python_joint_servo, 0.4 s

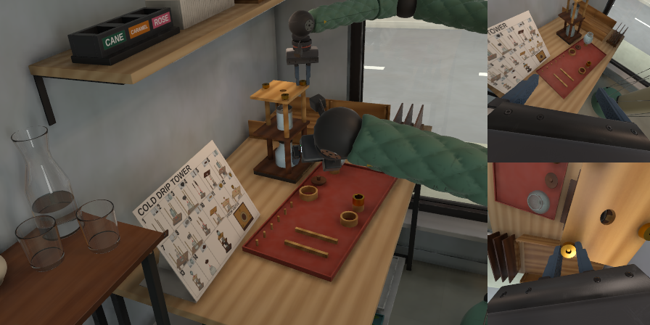R joints 97 43 -93 89 -86 91 126, 874 -252 335, 0 0 -100, 98 17 0, 26. L joints 90 77 -81 95 134 -73 -62, 760 486 431, 17 -75 -64, -97 -22 0, 110. Torso joints 757. Camera 709 1385 927, 21 -85 -49, -98 -20 -9
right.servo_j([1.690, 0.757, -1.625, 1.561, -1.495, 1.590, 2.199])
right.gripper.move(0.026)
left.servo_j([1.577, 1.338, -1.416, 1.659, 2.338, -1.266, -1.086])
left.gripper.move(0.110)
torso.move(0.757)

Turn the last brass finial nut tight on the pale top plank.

right.servo_j([1.702, 0.755, -1.644, 1.563, -1.485, 1.583, 2.921])
right.gripper.move(0.037)
left.servo_j([1.576, 1.337, -1.417, 1.658, 2.338, -1.266, -1.087])
